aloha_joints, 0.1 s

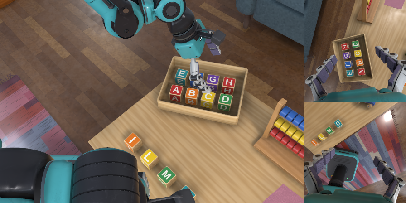R joints -8 39 145 0 90 8, 539 -105 719, 0 0 -100, 0 -100 0, 116. L joints 15 60 149 9 66 -33, 693 317 635, 42 -3 -91, -26 -96 -8, 116. Torso joints 19. Camera 626 -189 1264, -13 54 -83, 99 5 -11
[0.260, 1.042, 2.608, 0.156, 1.156, -0.574, 1.00, -0.144, 0.689, 2.533, -0.001, 1.569, 0.144, 1.00, 0.019]

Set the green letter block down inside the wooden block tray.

done
